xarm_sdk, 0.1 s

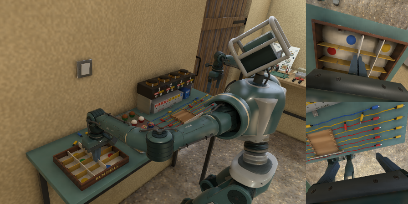R 357 -302 177, 0 -1 -100, 0 -100 1, 110. L 424 554 46, 3 0 -100, 0 100 0, 2. Base. Camera -226 1010 731, 56 -69 -45, -74 -67 10
right.set_servo_cartesian([357.1, -301.8, 177.2, 179.6, 0.2, 0.1])
right.set_gripper_position(850)
left.set_servo_cartesian([423.6, 553.6, 46.3, -179.7, 1.8, 179.8])
left.set_gripper_position(12)
base.move(0.0, 0.0, 0.0)

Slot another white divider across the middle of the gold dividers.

right.set_servo_cartesian([356.9, -301.9, 177.3, 179.6, 0.2, 0.1])
left.set_servo_cartesian([421.5, 553.1, 43.3, -179.9, 2.4, 179.8])
left.set_gripper_position(0)
base.move(-0.1, 0.0, 0.0)
